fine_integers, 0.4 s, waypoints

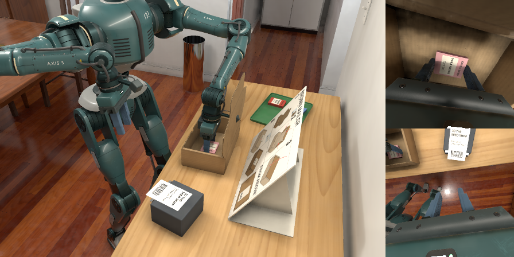R 386 -269 256, 15 8 -98, 50 -86 1, 39. L 436 61 18, -1 -1 -100, 41 -91 1, 67. Base. Camera 1077 -733 831, -55 60 -59, 73 68 1
38647,-26947,25602,-29849,-8067,-2639,3896,43627,6102,1840,30640,6555,-108,6728,0,0,0

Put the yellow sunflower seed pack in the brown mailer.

38649,-26943,25606,-29849,-8066,-2639,3896,43625,6117,1862,30643,6555,-113,8414,3,-3,-1
